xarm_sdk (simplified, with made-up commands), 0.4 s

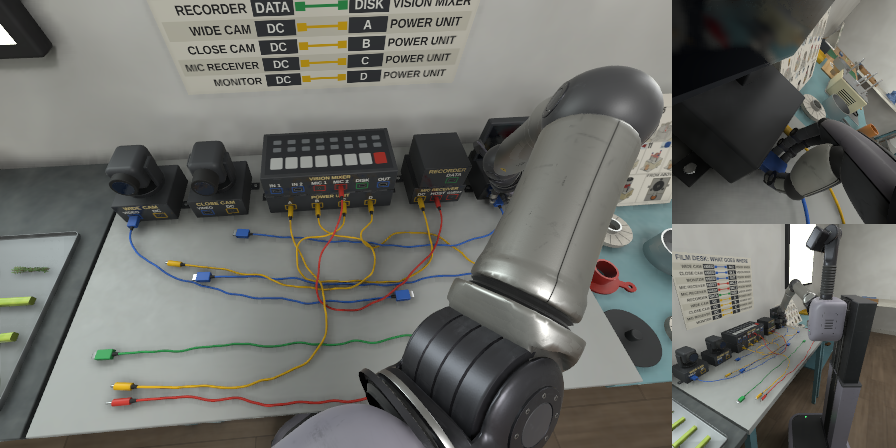R 273 -648 29, 16 -4 -99, -49 -87 -5, 16, tips 11 24 104, 20 52 105, 5 53 104, -8 37 46. Base. Head -34 56. Camera 108 -42 626, 46 -31 -83, -56 -83 0
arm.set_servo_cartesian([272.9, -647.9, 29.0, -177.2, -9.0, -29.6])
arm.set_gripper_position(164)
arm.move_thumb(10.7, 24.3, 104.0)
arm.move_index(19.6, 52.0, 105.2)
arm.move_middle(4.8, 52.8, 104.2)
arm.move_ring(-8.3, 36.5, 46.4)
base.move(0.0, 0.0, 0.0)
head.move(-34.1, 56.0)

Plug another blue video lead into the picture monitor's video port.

arm.set_servo_cartesian([288.4, -647.9, 27.9, -177.2, -9.2, -29.5])
arm.set_gripper_position(0)
arm.move_thumb(16.6, 55.3, 90.0)
arm.move_index(17.6, 36.1, 99.2)
arm.move_middle(4.8, 39.3, 98.1)
arm.move_ring(-8.3, 36.6, 46.3)
base.move(-0.1, 0.0, 0.0)
